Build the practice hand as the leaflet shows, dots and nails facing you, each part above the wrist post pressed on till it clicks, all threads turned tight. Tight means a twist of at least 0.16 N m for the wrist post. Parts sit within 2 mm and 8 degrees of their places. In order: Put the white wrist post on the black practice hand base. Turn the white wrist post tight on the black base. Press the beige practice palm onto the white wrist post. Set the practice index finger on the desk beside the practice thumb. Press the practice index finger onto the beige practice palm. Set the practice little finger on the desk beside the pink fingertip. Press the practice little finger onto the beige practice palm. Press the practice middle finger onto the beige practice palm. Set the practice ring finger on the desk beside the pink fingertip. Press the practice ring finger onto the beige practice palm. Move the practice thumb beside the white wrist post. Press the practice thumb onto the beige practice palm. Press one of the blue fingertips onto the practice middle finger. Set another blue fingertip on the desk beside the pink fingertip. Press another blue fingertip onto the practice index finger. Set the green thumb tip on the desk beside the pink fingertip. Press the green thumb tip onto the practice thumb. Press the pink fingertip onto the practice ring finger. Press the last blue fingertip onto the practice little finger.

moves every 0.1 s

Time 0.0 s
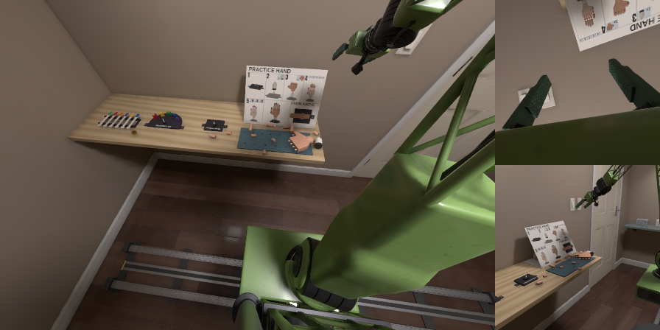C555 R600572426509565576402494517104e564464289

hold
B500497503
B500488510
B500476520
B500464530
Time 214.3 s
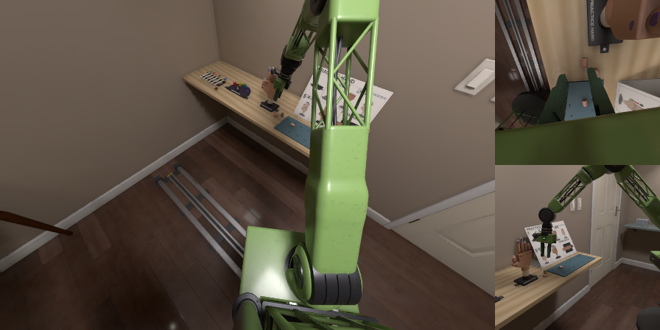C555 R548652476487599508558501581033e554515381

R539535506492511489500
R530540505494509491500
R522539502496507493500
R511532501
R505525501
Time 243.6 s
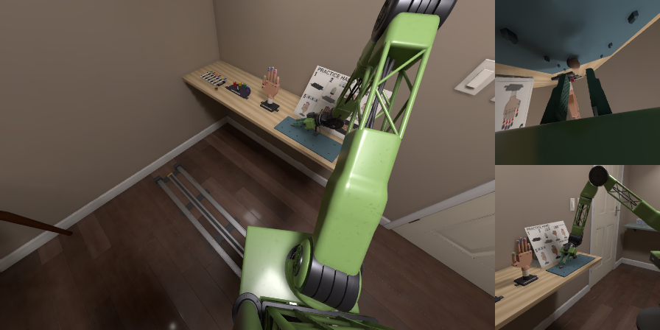C555 R573673452431554549438491422029e603531385

R493514506
R496508504
R497505502
hold
hold
hold
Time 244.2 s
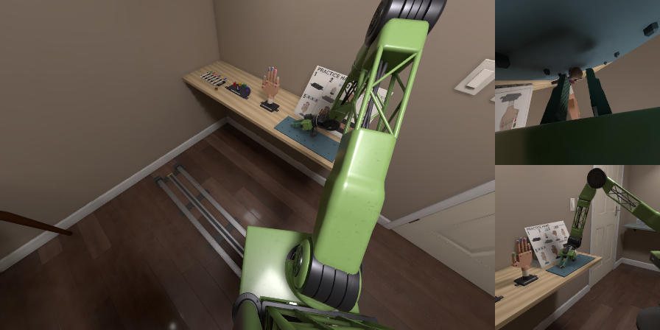C555 R570678454431554549438491422029e601534388

R500501500499500500471
hold
hold
hold
hold
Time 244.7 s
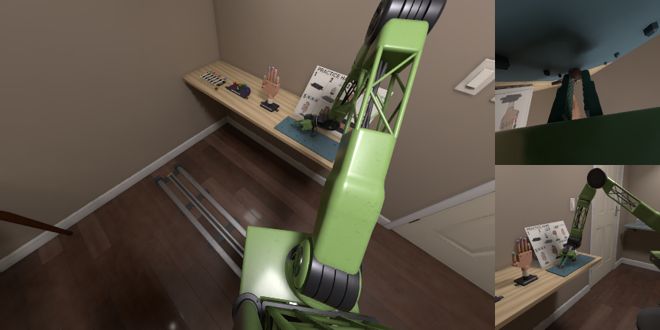C555 R570678454431554548438491422016e601534388

hold
hold
hold
R500493500
R500485500501500500500
R499480500503497498500
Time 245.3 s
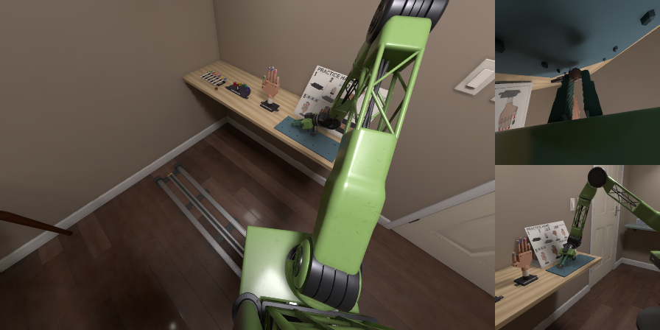C555 R570675454431554549438491422016e601532387

R500480500506494495500
R500479500509491493500
R499479499510489492500
R499479499511488491500
R499479498512488491500
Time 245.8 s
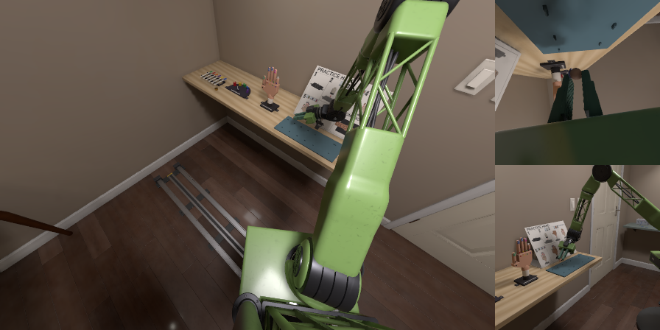C555 R570664453430555546452512413016e598523380

R498479498512488491500
R497479498511488491500
R496479498511488491500
R496479498511487491500
R496479498511487491500
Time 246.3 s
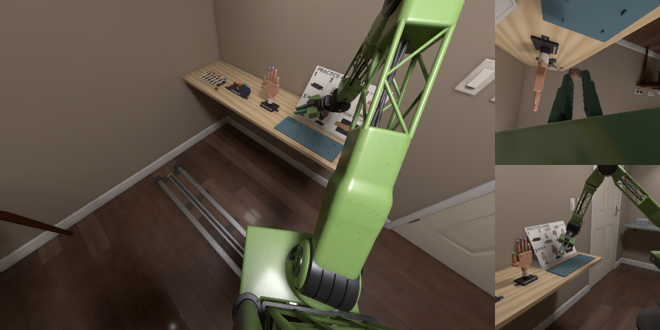C555 R568652452430558542478538410016e594514373

R496480499511488491500
R495481500512488492500
R495481501512487492500
R494481502511487491500
R494481503511488491500
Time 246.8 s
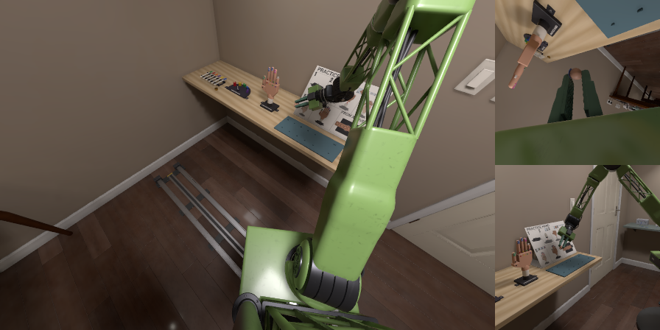C555 R566641452430561538507558419016e590507367

R494481504511488492500
R494482504512488492500
R493483505512487491500
R493483507511487491500
R493484508511487492500
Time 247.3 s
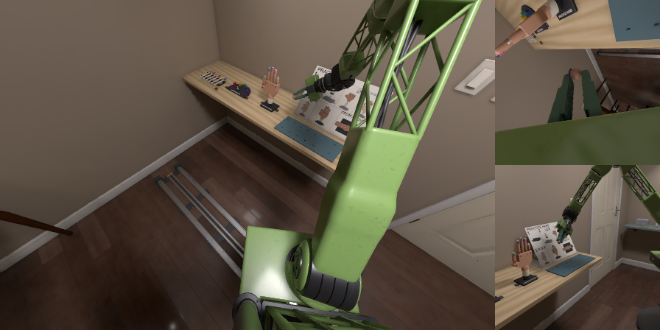C555 R562632455432564535535570438016e585502362

R493485508512488492500
R493484509512488492500
R493484510511487492500
R494486512511487492500
R493487512511488492500
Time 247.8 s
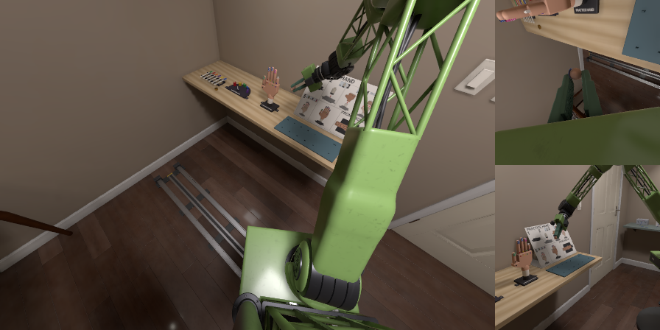C555 R559623460434567533558574466016e580499360

R493488513511488491500
R493489513511487491500
R493489515512487492500
R493490515512487492500
R493490516511487491500
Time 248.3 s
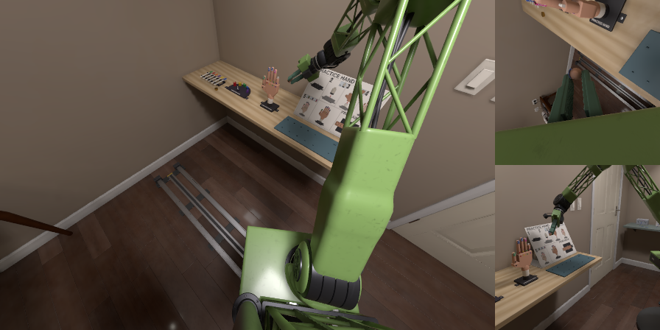C555 R555617468437571532574567497016e576498361

R494491516511487491500
R494493517511487492500
R494494518511487492500
R494495518510487491500
R494495518510487491500
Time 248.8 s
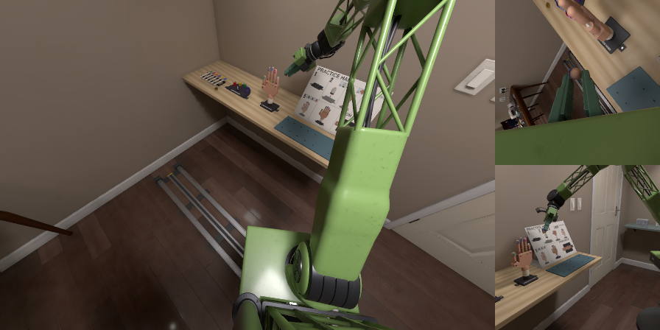C555 R551613477441575531581551529016e572500364

R494496520511487492500
R495498520511487492500
R495501520510487491500
R495503520509487491500
R495505520509486491500
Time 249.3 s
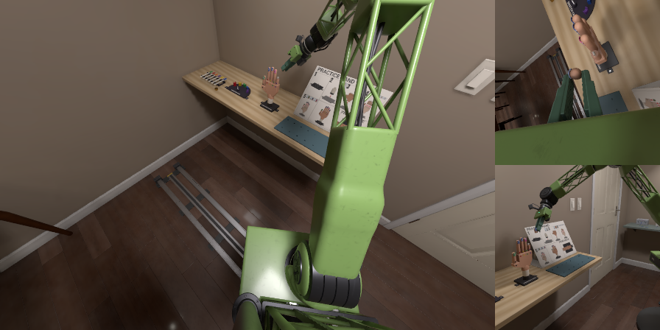C555 R549613488446578531576530557016e569505370

R496507520509486491500
R496511519509486491500
R497514517508486491500
R498516513507486491500
R499518510506487492500
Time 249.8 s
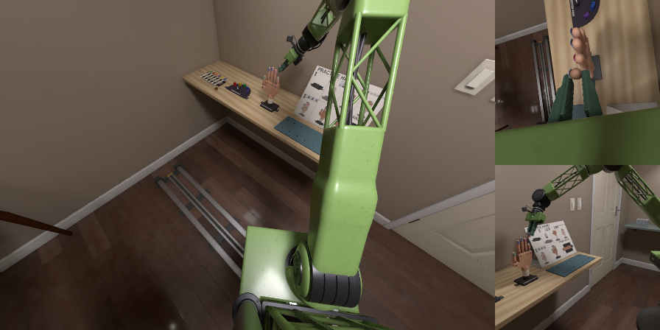C555 R547619498451582529560508579016e566513378

R500516505505490494500
R500515502502494496500
R500508500501497498500
hold
R500500499
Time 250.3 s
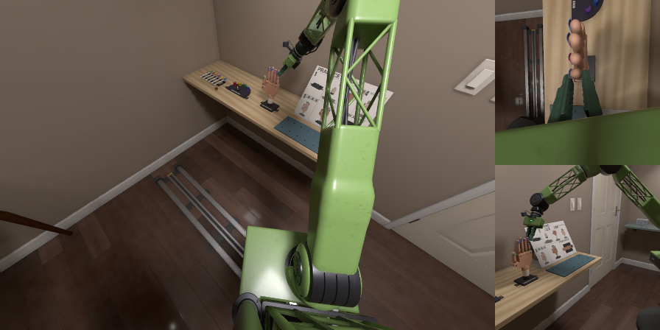C555 R547625499454584528552500586016e566516381

hold
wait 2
R500501500
R500503500499500500500
R500505500
R500506500
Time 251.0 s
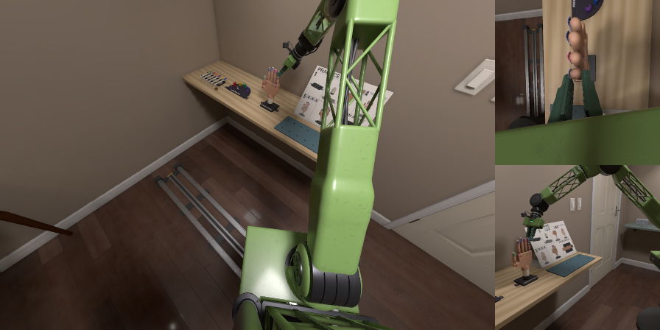C555 R547626499454584527552501586016e566516381

R500505500
R500505500
R500506500
R500506500
R499507500
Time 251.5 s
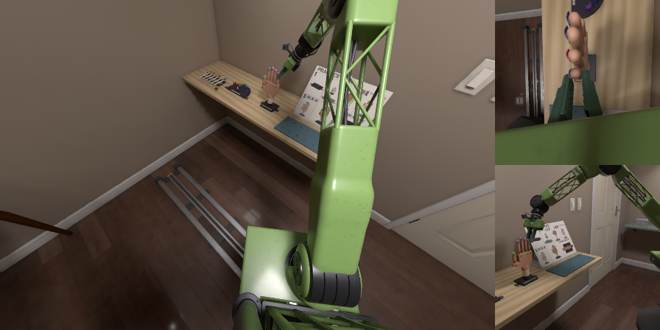C555 R547628499453584527552501586016e566517382

R499508501
R500509501
R500510501
R499509500
R499500501
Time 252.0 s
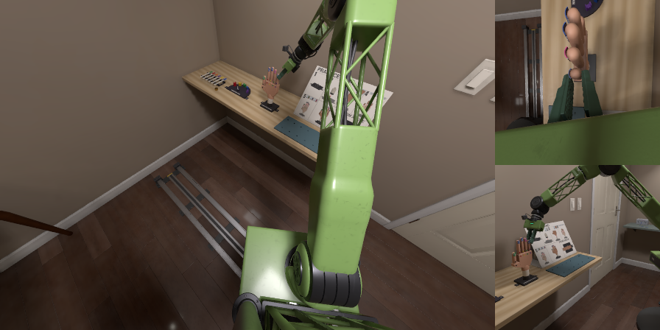C555 R547630499453584528552500586016e566518383

hold
hold
hold
R500501500
hold
R499501500500500500510
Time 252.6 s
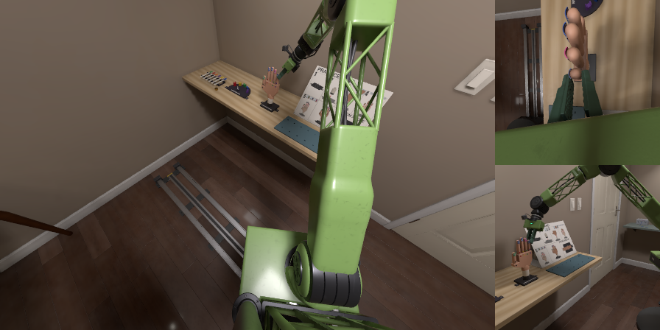C555 R547629499454584527552501586016e566517383

R499501500500500500509
hold
hold
R501497500
R503493499
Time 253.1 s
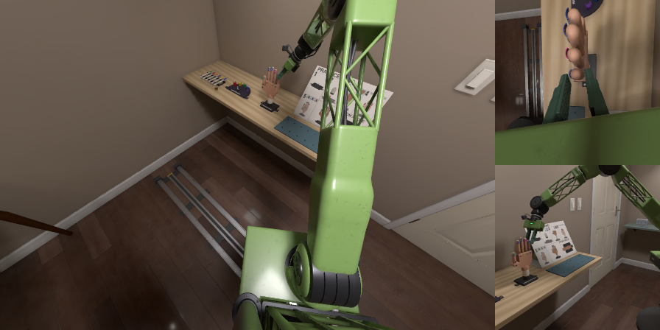C555 R547629499454584527552501586025e566517382

R505487498
R507482496501501501500
R512479492503502503500
R522480485505504505500
R528486480506505506535
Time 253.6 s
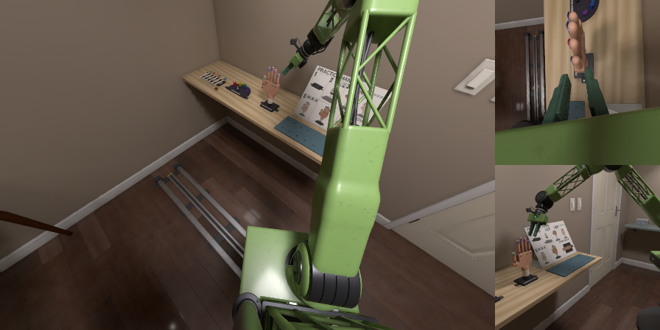C555 R554619494451580534555499583025e570511376

R529496479505506506500
R526504480502505504500
R521507485499504502500
R514506489
R507505495499501500500
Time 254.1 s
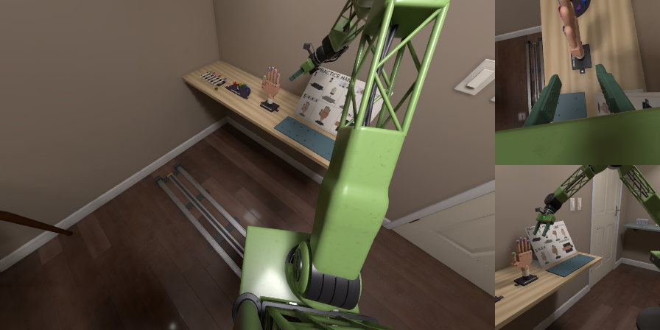C555 R566621485449577539561500579060e577505369

hold
hold
hold
hold
hold
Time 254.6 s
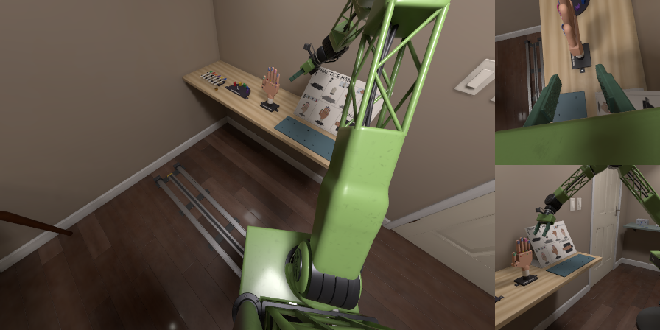C555 R566621485449577539562500579060e578506369

hold
hold
hold
hold
hold
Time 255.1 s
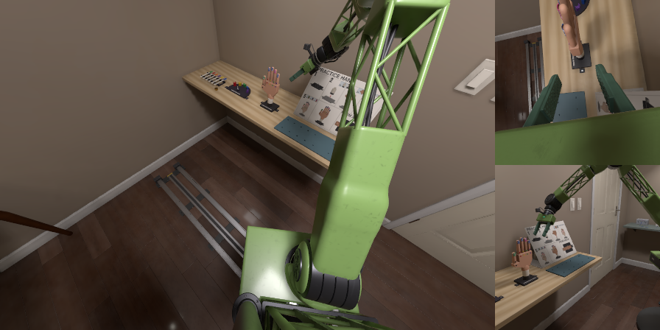C555 R566621485449577539562500579060e578506369

done
